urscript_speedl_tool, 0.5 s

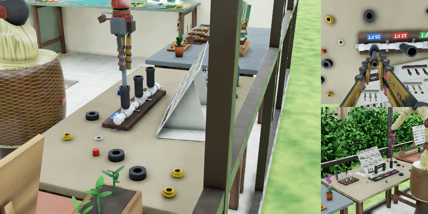R -140 402 1379, 0 100 0, 35 0 94, 14. Base. Camera 633, 0 38 92, 100 1 0

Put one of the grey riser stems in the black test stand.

speedl(in_tool([-0.001, 0.000, 0.091, 0.00, -0.02, 0.00]), a=5)
rq_move(236)
set_base([0.000, 0.000, 0.000])
